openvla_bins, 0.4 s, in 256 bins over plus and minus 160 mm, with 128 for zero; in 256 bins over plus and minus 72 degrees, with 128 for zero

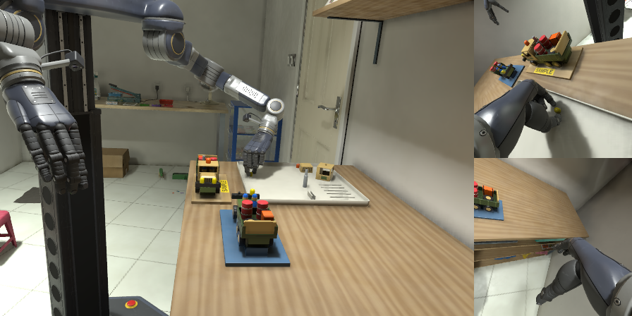R -280 24 546, -6 96 27, 80 21 -57, 96, tips 15 -12 123, 21 106 124, 4 106 125, -13 107 122, -28 104 102. L 50 47 1215, -5 96 27, 56 -19 81, 10, tips 14 -29 124, 15 -64 125, 6 -43 74, -10 -41 65, -22 -39 59. Base. Camera 387, 6 -96 -27

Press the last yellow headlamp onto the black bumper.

128 128 128 128 128 128 255 128 128 128 128 128 128 128 128 128 128 128 128 128 128 128 127 128 128 128 128 128 26 128 128 128 128 128 128 128 128 128 128 128 128 128 128 128 128 128 128
